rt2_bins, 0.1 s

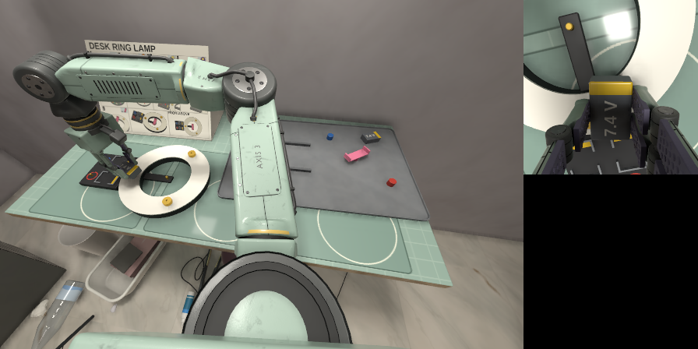R 574 401 87, 0 -1 -100, -94 33 0, 35. Base. Head 3 52. Camera 231 3 509, 62 3 -79, 5 -100 0

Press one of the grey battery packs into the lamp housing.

0 129 146 128 128 128 139 203 128 128 128 128 128
